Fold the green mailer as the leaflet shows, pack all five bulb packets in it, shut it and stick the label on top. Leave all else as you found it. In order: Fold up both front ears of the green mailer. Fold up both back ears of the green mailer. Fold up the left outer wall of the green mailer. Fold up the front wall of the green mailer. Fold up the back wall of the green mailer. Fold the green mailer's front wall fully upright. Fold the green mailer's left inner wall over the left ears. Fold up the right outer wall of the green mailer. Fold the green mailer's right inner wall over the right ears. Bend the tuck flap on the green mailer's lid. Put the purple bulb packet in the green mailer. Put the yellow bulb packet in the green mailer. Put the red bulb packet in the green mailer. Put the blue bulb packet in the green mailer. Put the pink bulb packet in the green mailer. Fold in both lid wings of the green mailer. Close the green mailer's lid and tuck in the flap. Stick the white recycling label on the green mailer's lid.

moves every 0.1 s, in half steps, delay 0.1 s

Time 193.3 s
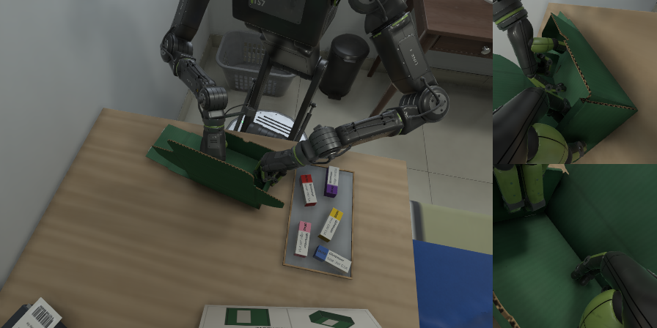C563 R480698348500600500496500400073t514502625i523591626m506589625r490541565l479540558e443663437 L520691331486592463593499463007t514461624i523439623m506439623r490457555l478459552e617641363

Lt508457473
L499496502505500503500i499510496
Lm498513493
hold
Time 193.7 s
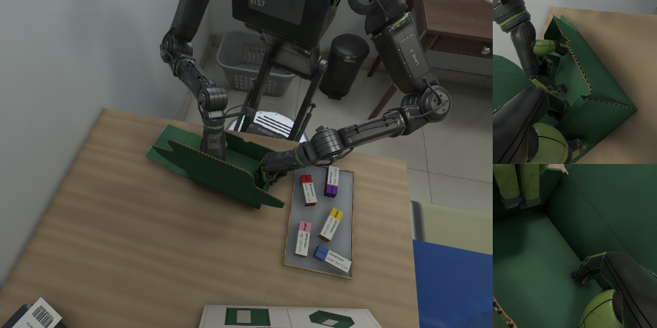C563 R480698348500600500496500400074t514501625i523591626m506589625r490541565l479540558e443663437 L520690330485592465592501462003t514460624i522441622m508441623r490456556l478458551e617641363

hold
L499504502505502507500t506464480i499507498m498510495
L501508503507504513500t504471486i500503499m499507497l500500499e511494505
L502518501506504510500t503477490i500499500m499503499
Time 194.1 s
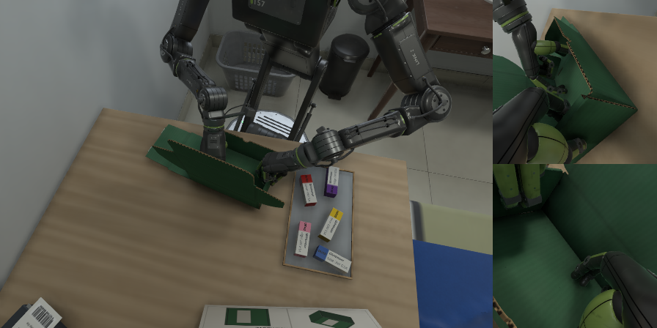C563 R480698348500600500496500400073t514502625i523591626m506589625r490541565l479540558e443662437 L520690330481592467592504460004t514460624i523441623m506441623r490456556l478458551e618640364

L499526502504500504500t502481492i500497500m500501499
L499532502504498497500t502483494i500497501l501500500
L499534502502496492500t502485494i500497501m500499500
Rt501500500 L499536502501496489500t502486495
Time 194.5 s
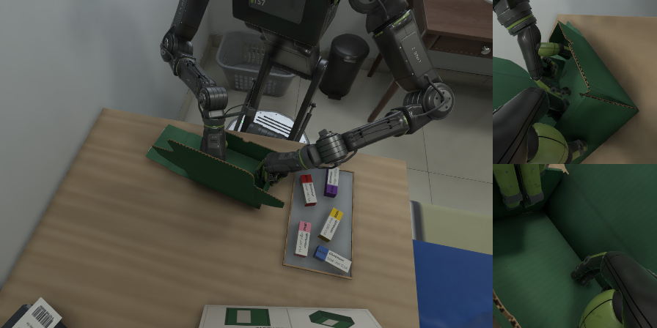C563 R480698348500600500496500400073t514503625i523591626m506590625r490541565l479540558e443662437 L520690330478592466591507460007t515462625i523439623m506440623r490456556l478458550e618640364

Rm501501500 L500540504503496490500t502487496i500498501m500499501
Rr500500499 L500542504504496488500t501487496m500499501
L500544504504496488500t501488496
L500544504503498490500t501488496i500499500m500499500
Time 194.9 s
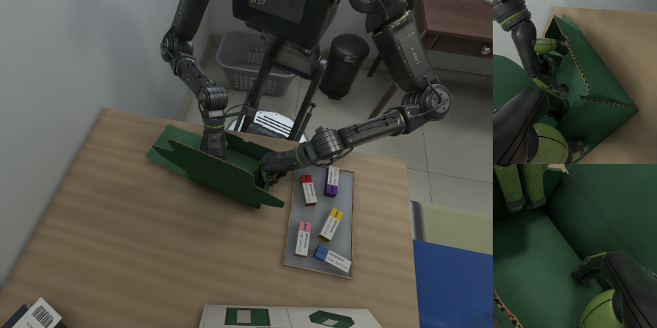C563 R480698348500600500496500400073t514503625i523591626m506590625r490541565l479540558e443662437 L520691330485592463593500463010t515462625i523436625m506439624r490457554l478458550e617641363

hold
R497502496 L497502496502500501500
hold
hold
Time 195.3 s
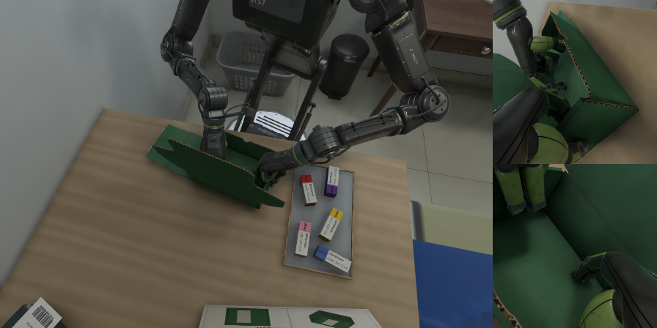C563 R480698348500600500495500400073t515503625i523591626m506590625r490541564l479540558e443662437 L520691330487591462593498464011t515462625i523435624m506438624r490456555l478458551e617641363

hold
hold
R501512507 L502526510504500496500
R501518507 L504544515507498495500t501490497
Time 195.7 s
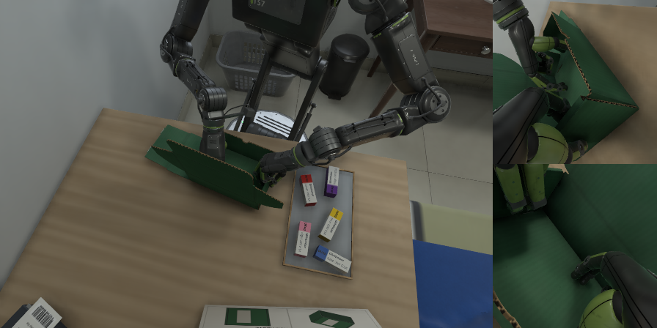C563 R480698347500600500495500400073t515503625i523591626m506591625r490541564l479540558e443662437 L519691329486591462593499464010t515461624i523435624m506438624r490456555l478458551e616641363

R500520509 L505548516508498493500
Rr500500501 Lt501489497
R497500496 L497500496500500500500
hold
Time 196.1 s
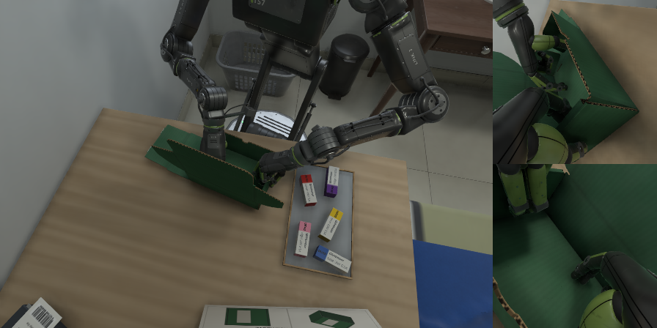C563 R480698348500600500496500400072t514505625i523591626m507592625r491541565l479540558e443662437 L519691330487592462594498465012t513463625i523435624m506438624r490456554l478458550e616641363

hold
Lt501491497m500502500
hold
R500504504 L502510505
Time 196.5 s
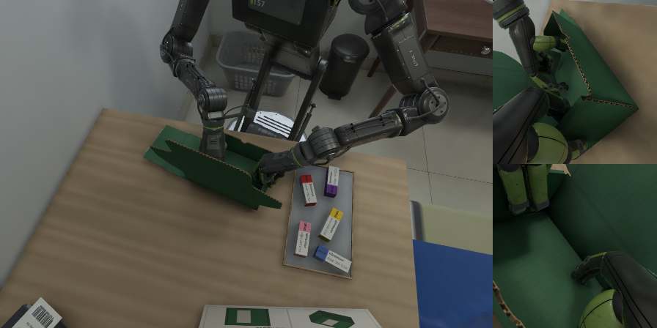C563 R480698347500600500495500400073t515503625i523591626m507591625r491541565l479540558e443662437 L519690329486591462594499465009t515460624i523435624m506437624r490456555l478458551e616641363

R500512509 L507530513504500497500
R501520512 L511546519507502495500
R501520512 L513548520506502492500m500501500
L511548519507500490500
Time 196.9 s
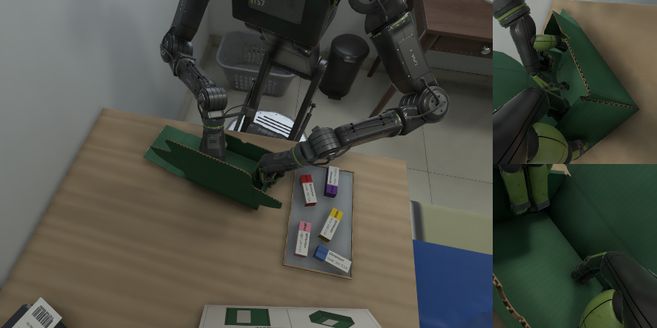C563 R480698348500600500496500400071t514505625i523591626m507591625r491541565l479540558e443662437 L518691329485591462594500465009t514461625i523435624m506439624r490456555l478458551e616641363

hold
hold
hold
hold
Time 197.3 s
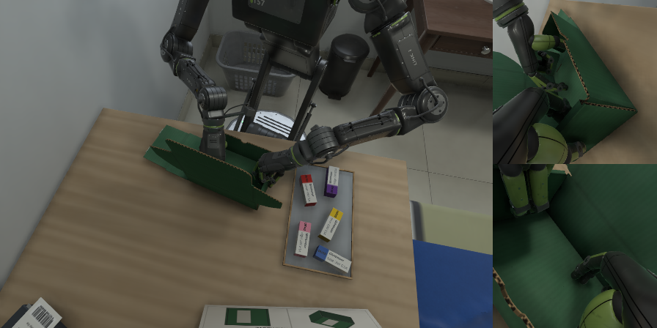C563 R480698348500600500496500400071t514506625i523591626m507592625r491541565l479540558e443662437 L518691330487591462594498465010t512462625i523435624m506439624r490456555l478458550e616642363

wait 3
L499500497500500500500
hold
hold
Lt501490497m500501499
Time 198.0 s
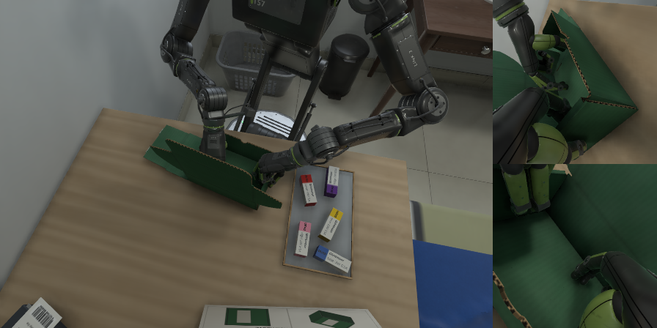C563 R480698348500600500496500400071t514505625i523591626m506591625r491541565l479540558e443662437 L519691329487591461594498465009t514461625i523435624m506438624r490456556l478458551e616641363

Lt501491497
L497498501
hold
hold
Lt500491497
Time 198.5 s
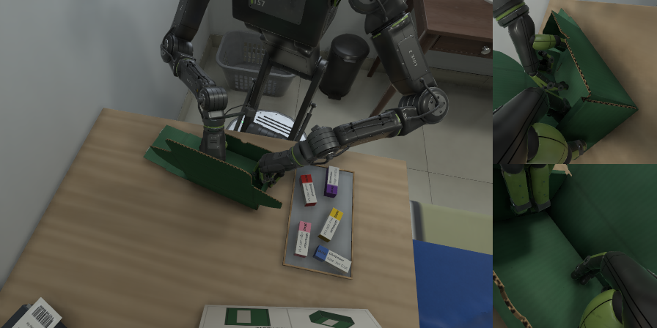C563 R480698348500600500496500400071t514505625i523591626m506591625r491541565l479540558e443662437 L519691329487591462594498465009t514460624i523435624m506438624r490456556l478458551e616641363

L499498502
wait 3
Lt500494498
Lt500498500m500501500
Lt500501500i500499500m500499500
Lt500502500m500498500
Li500503500
Li500506500m500499500
Lt500508500i500499500m500495500r500500501l500500501
Lt501514500i500494501m500495501r500502504l500502504
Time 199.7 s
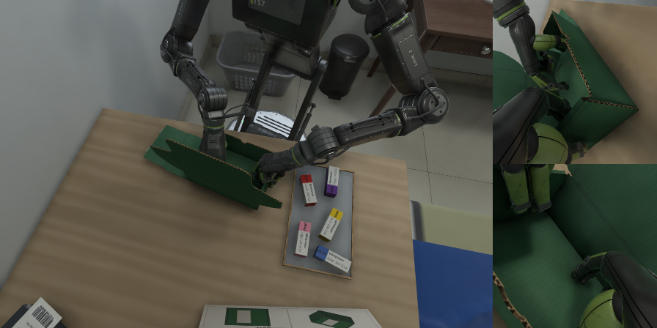C563 R480698348500600500496500400071t514505625i523591626m506591625r491541565l479540558e443662437 L519690329487591462594499465011t514463625i523437625m506436624r490457556l478458551e616641363

Li501492501m500495501r500501503l500501503
Lr500502506l501501504
Lr500501505
Li500499500r500500506l501502504
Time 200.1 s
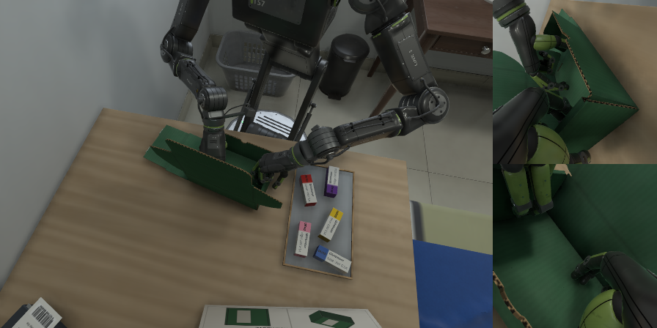C563 R480698348500600500496500400071t514505625i523591626m506591625r491541565l479540558e443662437 L519690329487591462594499465030t514476625i524431625m506431625r490458559l478459554e616641363

Lr500500506
Lr500500506l501501503
L499506502501500498500t501506500i500494500m500494500r500501506
L504520509504502496500r500501505
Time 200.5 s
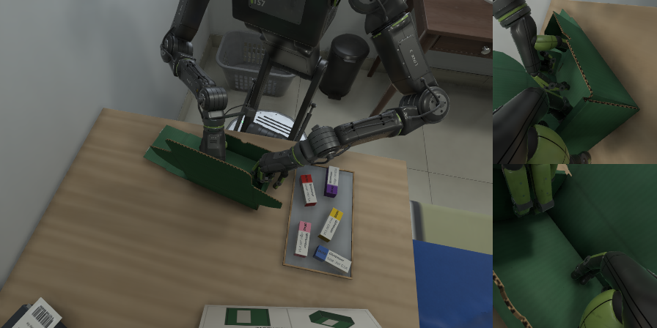C563 R480698348500600500496500400071t514505625i523591626m506591625r491541565l479540558e443662437 L519690329487591461594499465031t514476625i524430626m506430625r490459565l479461558e616641363

L510526516510502494500t500506500i500494500m500494500r500500505l500500501
L509506518512502495500m500497500
L508480515512502495500t500503500i500497500m500497500
L503456508508502497500
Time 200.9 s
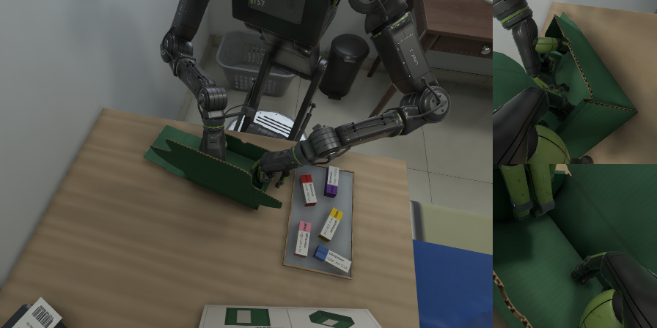C563 R480698348500600500496500400071t514505625i523591626m507591625r491541565l479540558e443662437 L519689331487593465593499464044t515483625i524423626m506424625r490460568l479461560e616640362

L496438503506502501500t500504500i500497500m500497500r500501500
L494438504506500501500t500503500r500500498
R498514508 L488446505506496501500t500503500i500497500m500497500
R498490508 L487464505508484502500r500500498
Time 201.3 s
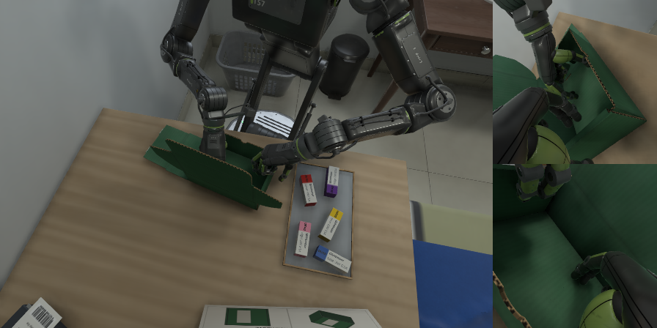C563 R480698348500600500496500400071t514505625i523591626m507591625r491541565l479540558e443662437 L519678332487595471593501464051t515487625i524420626m506420625r490460569l479461560e616636359

R497460505t501499500m500499501r500500501l500499501 L484478505511472501500t500503500i500497500m500497500r500500498
R498424499t500505500i500498500m500496500r499500500l500499500 L484486505511466501500r500500498
R498410499t500507500i500497500m500496500r499500497l500500498 L483486507511464501500t500503500i500497500m500497500
R496410500t500502500i500496500r500500501l500500501 L482488509510464503500r500500499
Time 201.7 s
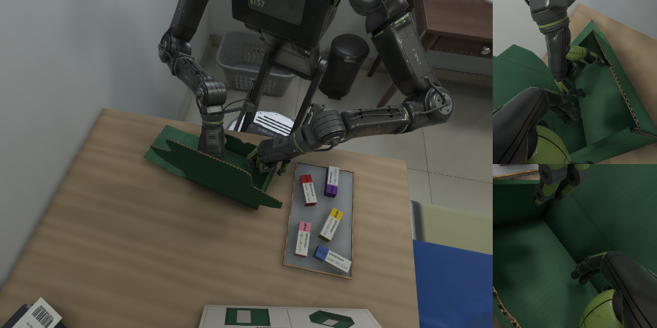C563 R480690348500600500495500400071t515505625i523591626m507590625r490541565l479539559e442661435 L516674333491597476598504481056t515489625i524418626m506417625r490460567l479461560e615637359

R490418502498500499500t500502500i500498500m500498500r500500501l500500501 L482490509510464503500t500503500i500497500m500497500
R476438508493492501500t500506500i500496500m500495500r500500499l500500499 L481492506511464501500
R461460516486484502500t500510500i500490500m500488500r500500501l500500501 L481490506509466500500t500503500i500497500m500497500
R444482523480476504500t500510500i500489500m500488500l500500501 L480488508509466500500
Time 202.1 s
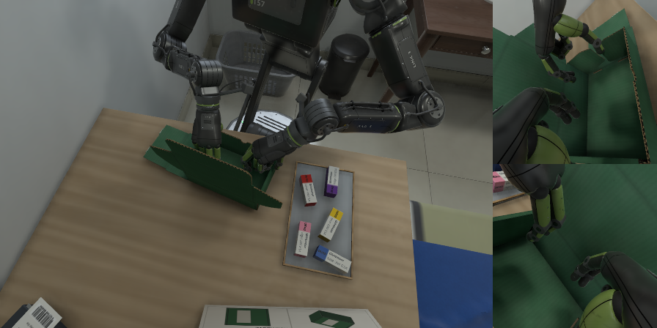C563 R476673348499600496499496400059t515511625i523586626m507585625r490540564l479539558e436656434 L513672334496598483599506511063t515492625i524414626m506414625r490460567l479461560e609641358

R434496530479472503500t500509500i500489500m500488500 L480490508511464501500t500503500i500498500m500498500
R429500530477472502500t500510500i500488500m500489500 L480490508510464503500
R429502530477472502500t500510500i500488500m500490500 L483492507510466503500t500503500i500498500m500498500
R435506528476472504500t500511500i500487500m500489500 L484494505509466500500m500498500
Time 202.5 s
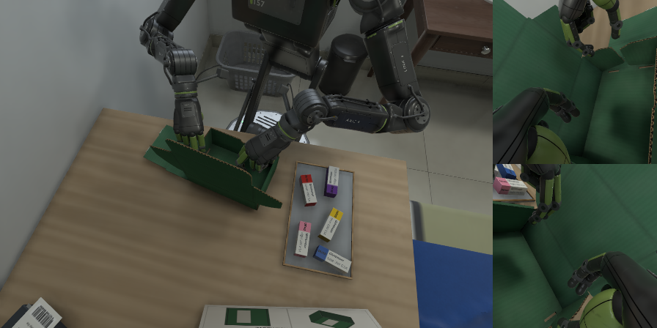C563 R464671352499598482517482403036t515522625i523573626m507571625r490540566l478539560e426654447 L509670335499599489594505534067t515495625i524412626m506412625r490460567l479461560e604645358

R442514523479474503500t500502499i500498499m500498499 L487496505509464500500t500502500i500497500m500497500
R459534511487486503500t500507498i500496499m500496499r500500498l501500498 L487498503511464501500
R478546500496496500500t500502500m500499500r500500499l501500500 L489504504511468501500t500502500i500498500m500498500
R495536497t500506499i500495500m500496500r500500499l500500499 L487514505506474501500
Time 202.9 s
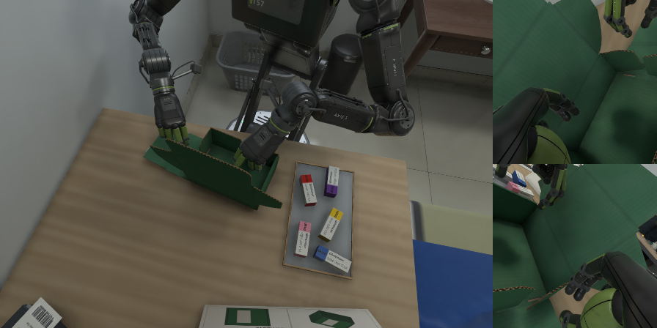C563 R451676356501595468534470411017t515531624i523563625m507563625r490540565l479539559e418650463 L505670336500600497580502560073t515497625i524409626m506409625r490460567l479461560e595650359

R499518497t500507498i500495499m499496499r500500497l500500497 L487530505504482500500
R502506501t500501500i500501500m500499500r500500501l500500501 L491554504
Rt500503500i500500499m500499500r499500500l501500500 L498572504500498500500
Rt500497501i500502501m500501501r500500502l500500502 L501574503
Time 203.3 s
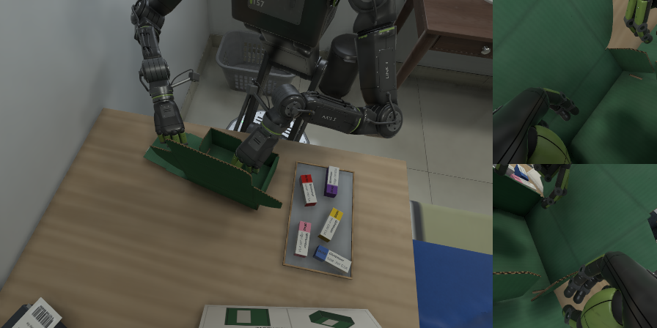C563 R451680355502595468533469411007t515537623i523559624m506559624r490540564l479539557e419651463 L503677337500600500573500568074t515498625i524409626m506408625r490460567l479461560e593653361

Rt500503499i500498500m500498499r500500499l500500499 L501566503
Rt500498501i500499501m500500501r500500501l500500501 L499554502
Rt500502500i500501500m500499500 L500542500
Rt500506498i500500499m500497499r500501498l500501498 L502538501
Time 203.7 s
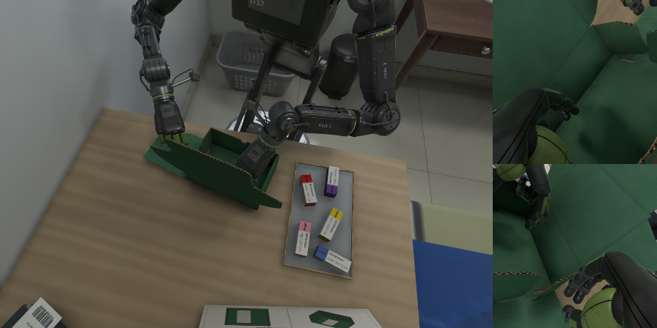C563 R451680356502595468533469411007t515537623i523559625m506559624r490540565l479539559e419651464 L503691337500600500573500568075t515498625i524409626m506408625r490460567l479461560e595657366

Rt500498500i501500500m500501500r500500501l500500501 L502538501
Rt500496501i500499501r500500501l500500501 L501538503
L502534501
L505532503t501498500
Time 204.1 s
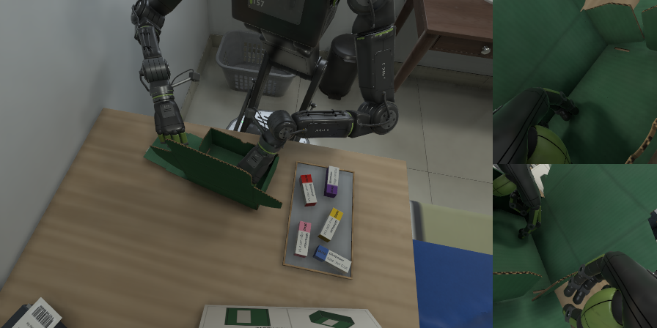C563 R451680356502595468533469411008t515536623i524560625m506559625r490540566l478539559e419651463 L502698337500600500573501568076t514500624i524409626m506409625r490460567l479461560e595659369

hold
Lt502496500m500498501
Lt502495501m500497502
Lt502494501i500499500
hold
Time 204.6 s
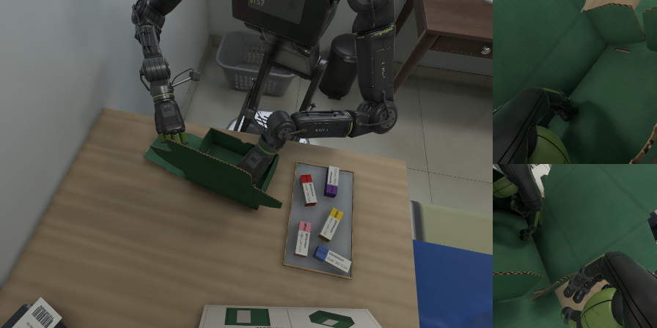C563 R451680356502595468533469411011t515534624i523559626m506560625r490540566l478539560e419651463 L502699337499600499573501568077t514501624i524408626m506410625r490460567l479461560e595659368

R500500496 Lt502493501m501496502
Lt503492501
Lm501495501
Lt503491501
hold
Lt503491502m500495502
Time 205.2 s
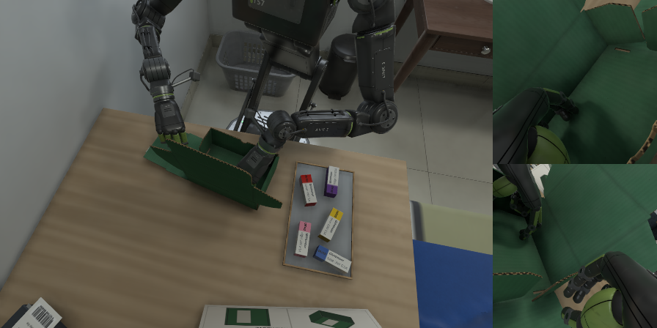C563 R451680356502595468533469411011t515534624i523559626m506560625r490540566l478539560e419651463 L502699337500600499573501568077t514500624i524408626m506409625r490460567l479461560e595659368

R503516495
R506538492500498500500 Lt503490501
R512538490
R520520487 Lt502495500i500501500m500500501r500500499l500500499
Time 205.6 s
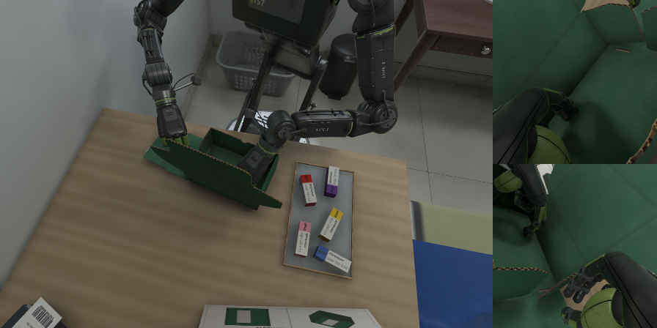C563 R452685355502595468534469411011t515534624i523559626m506560625r490540566l478539560e420652463 L502698337500600499573501568076t514500624i524408626m506409625r490460567l479461560e595659368

R529506483 Lt501491501i500504500m500503500r500500497l500500498
R531502482 Lt501490501m500504500l501500497
R528500485 Lt501491501m500502500r500500497
R521498488 Lt501492501i500501500r500500497l501499497
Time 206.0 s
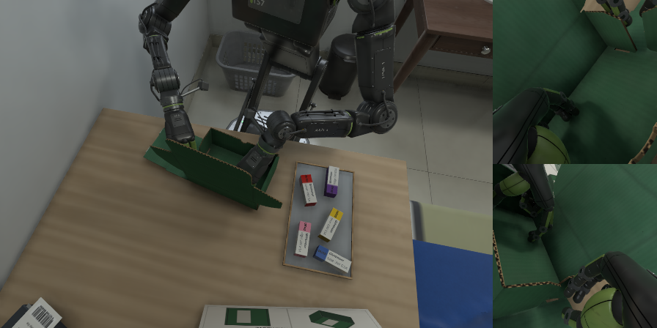C563 R458687352502595468534469411011t515534624i523559626m506560625r490540566l478539560e424655460 L502699337500600499573501568076t514501624i524411625m506410625r490460564l479461558e595659368

R504494497 Lt501493501i500499500m500500501
R478492509t500499500i500501500m500501500 Lt501494501r500499498l500499499
R455490518i500502500 Lt501495501r500499500
R444490523503500499500 Lm500499501l500500501
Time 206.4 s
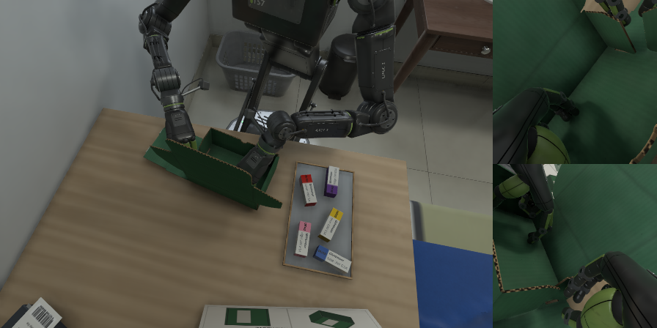C563 R456686353502595468534469411012t515534624i523560626m506560625r490540566l478539560e424655459 L502699337499600500573501568076t514501624i524411625m506410625r490460561l479460555e595659368

R434494530510500498500t500491500i500509500m500509500 Lt501496501i500498500r500500501
R422502535518500495500t500494500i500506500m500506500 Lr500500502l500500502
R414508538521500495500t500488500i500511500m500511500
R412512537519500494500t500491500i500509500m500509500
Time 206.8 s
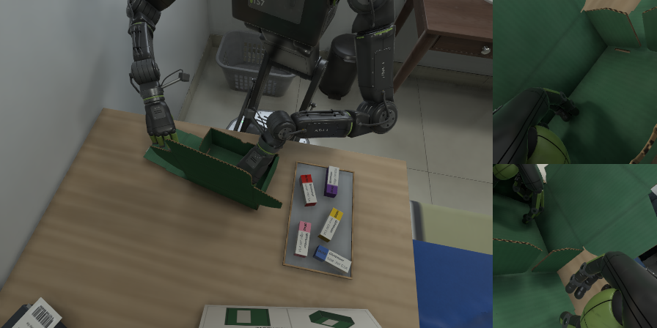C563 R441685360504597476534476409025t515527624i523567626m506567625r490540566l478539560e416647465 L502699337500600500573501568076t514501624i524410626m506410625r490460563l479460557e595659368

R414516533513500495500m500507500 Lt501495501i500499500
R414522529 Lt501494501m500500501
R436518517 Lt501493501i499500500r500500499l500500499
R471510505t500499500 Lt501492501r500500498l500500498
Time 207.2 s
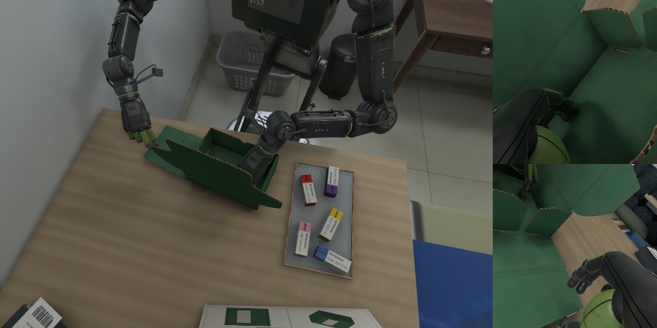C563 R423689368506598483533482407041t515519624i523575626m506575625r490540566l478539560e411640471 L502699337500600500573500568076t514501624i524410626m506410625r490459564l479460557e595659368

R496502500 Li500501500m501501501r500500497
Ll500500498
Lr499499498
hold
hold
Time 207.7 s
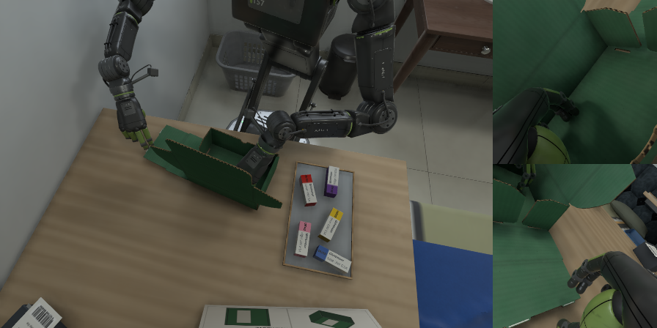C563 R421689368506598483533482407042t515519624i523575626m506575625r490540566l478539560e411640472 L502699337500600500573501568076t514501624i524410625m506410625r490459560l478460555e595659368

Rt500496501i499505501m499495498
Rt500486501i497516501m499479485
Rt500476500i495524500m499473469
Rt500474498i494524497m500476456
Ri494515496m501488468
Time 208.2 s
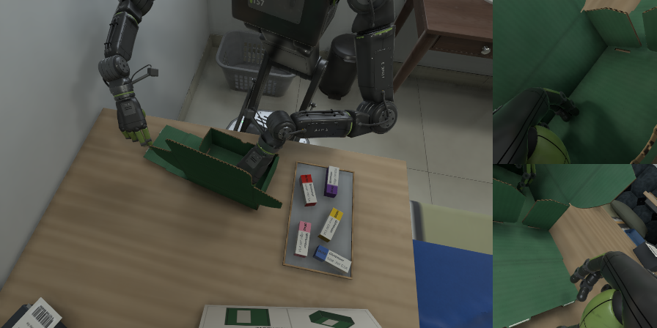C563 R421689368506598483533482407052t515506626i521591627m505555610r490540566l478539560e411640472 L502699337500600500573501568076t514501624i524410625m506410625r490459560l478460555e595659368

Rm501496481
Rm501499493
Ri500504499m500500496
R502502496498500499500t500506501i500496500
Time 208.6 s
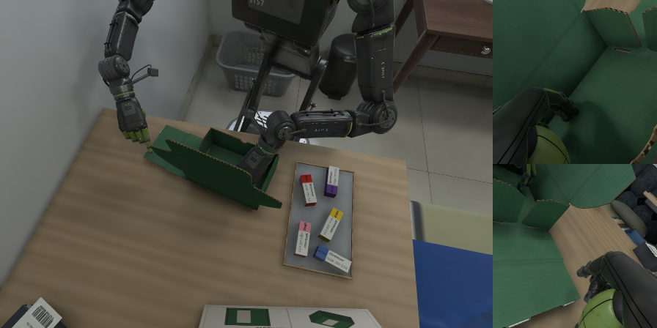C563 R421689368506598483533482407069t515488623i515601625m506543576r490540566l478539560e411640472 L502699337500600500573501568076t514501624i524410625m506410625r490459560l478460555e595659368

R504510497492500498500t500510501
R503518499488500496500t500514500i500489500
R503520499485500495500t500512497i500494499 Lt501493500
R504520497485500495500t500511491 Li499500500m500500501r500500501
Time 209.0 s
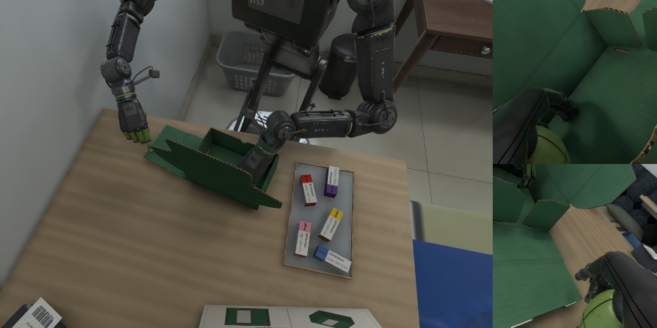C563 R421692368508597477533476409052t515500624i515592627m506543574r490540566l478539560e412642474 L502699337500600500573501568076t514501624i524410625m506410625r490459560l478460555e595659368

R504524497487500496500t501513484i500493489
R504526497488500496500i501489483 Lt501494501i500499500l501500501
R504532497i501490483 Lm501500501r500500501
R504530496498502499500t500504496i500498492 Lr500501502l501500502
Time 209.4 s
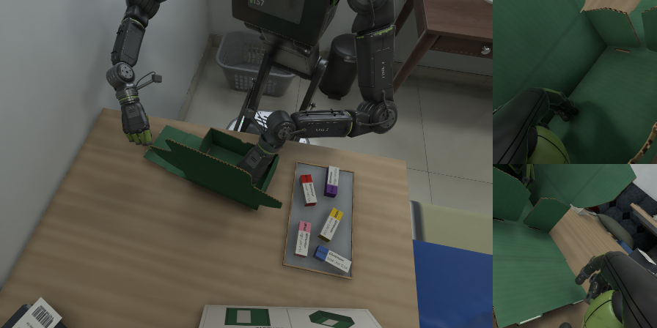C563 R422697368511594468532466412032t516515609i516580613m506543574r490540566l478539560e416647475 L502699337500600499573501568076t514501624i523410625m506410625r490459561l479460555e595659368

R513522493i500497497 Lt501495501m501499501
R520514492500500500500t500501500i500499500r500500499l501500499 Lt501496501
R529514487t501504499i501494498m500500497r500500497l501500497e502504492 Li500499500r500500501l500500501
R529512487t502505499i501494499 Lr500500501
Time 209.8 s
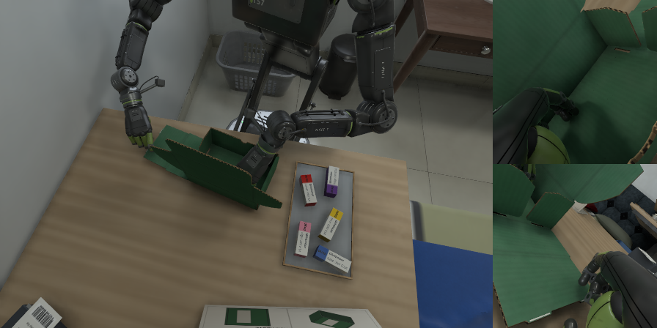C563 R424699366511594467531466411028t514517607i516577608m506543574r490540566l479539559e416647474 L502699337500600499573501568076t514501624i524410625m506410625r490460563l479460557e594659368

R525512490t503506498m500500497r500500497l501500497
R520512492t503501500i500502501m500500502r500500502l500500502 Lr500500501l500501501
R514512494t503500500m500500503r500500502l500500502
hold
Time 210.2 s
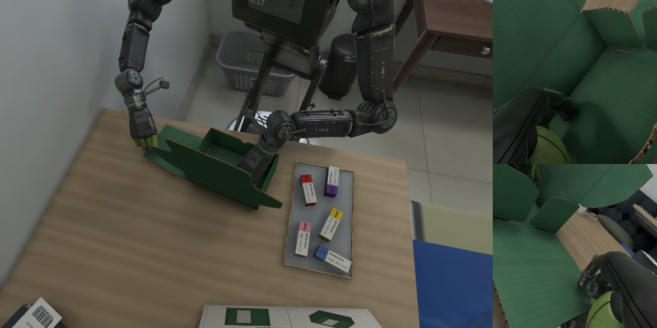C563 R427700365511594468532466411023t513520606i517572607m506543571r490540563l479539557e416647473 L502699337500600499573501568076t514501624i524410625m506410625r490460564l479460558e594659368

Rt505499500r500500501l500500501
Rr500500501
Rt505500500
Rt506500500e521526504
Re535540506
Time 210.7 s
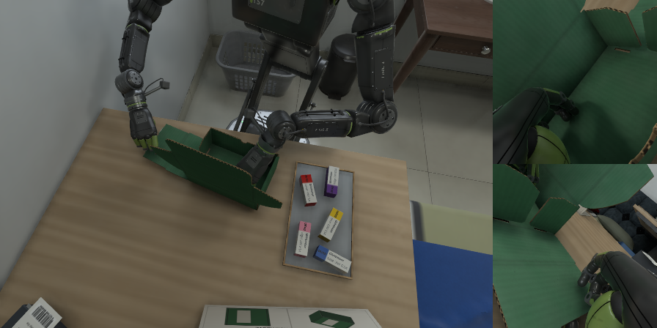C563 R427699365510594468532466411026t514518607i517575608m506543574r490540566l479539559e416647473 L502699337500600499573501569076t514501624i524409625m506410625r490460564l478461558e594659368

Re540546504
Rt505500499e543544503
Re545544500
Re544540497
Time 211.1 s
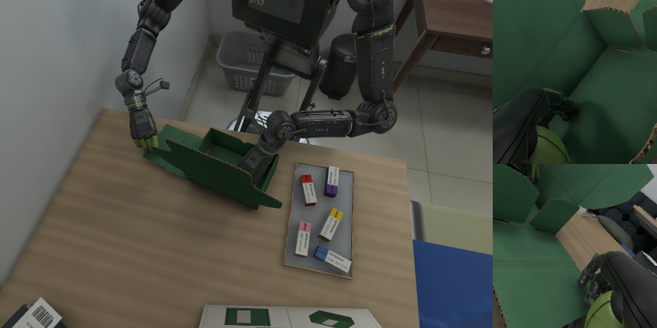C563 R427699365511594468532466412026t517519606i517575608m506543574r490540566l479539559e422654473 L502699337500600499573501569077t514501624i524409625m506410625r490460564l478461558e594659368

hold
Rt504499500
hold
hold
R513500495509500500500
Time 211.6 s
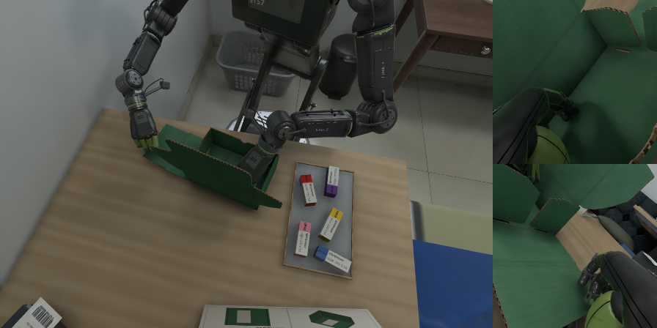C563 R427699365511594468532466412025t517519606i517575608m506543574r490540566l479539559e427659473 L502699337500600499573501568077t514501624i524409625m506410625r490460564l478461558e594659368

R520488492516500504500
R517470488517502506500
R513458491515502505500t498500501 Lm500499501
R515456492512498504500
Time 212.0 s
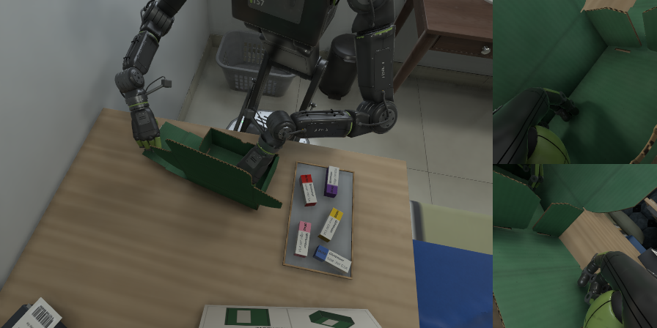C563 R430695364508598480533478408027t520518606i517575608m506543574r490540566l479539559e424656469 L502699337500600499573501568077t514501624i524410625m506410625r490460564l478461558e595659368

R518454491505496503500t497500500
R521452488500492500500
R523452489496490498500t498501499
R529452487498488499500
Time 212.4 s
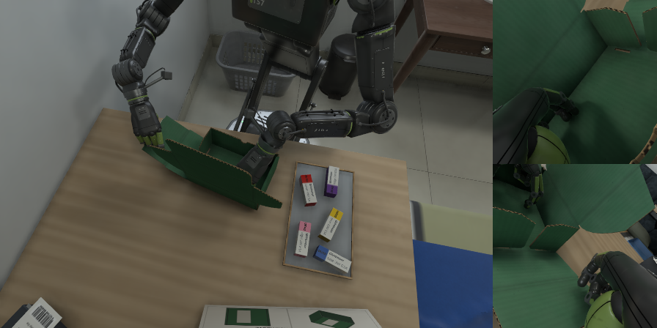C563 R434686363508598482537480409027t517518607i517575608m506543574r490540566l479539559e422654466 L502699337500600500573501568077t514501624i524410625m506410625r490460564l478461558e595659368

R535452484498486499500
R544452479500484500500
R548454479500484500500
R554456476500482500500
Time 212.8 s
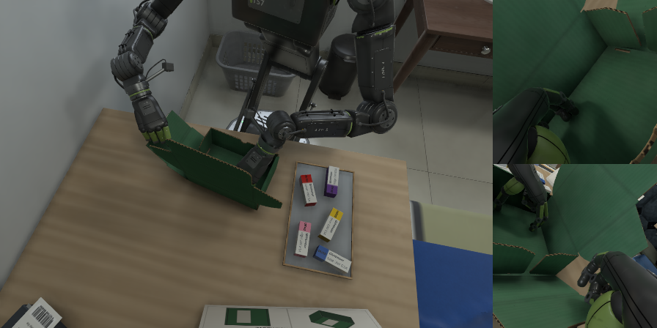C563 R443675359510598481548479415026t516518606i517575608m506543574r490540566l479539559e421652459 L502699337500600500573501568077t514502624i523410625m506410625r490460564l478461558e595659368

R559462476500480500500
R563468473500482500500
R565476472503482499500
R565484472503482499500
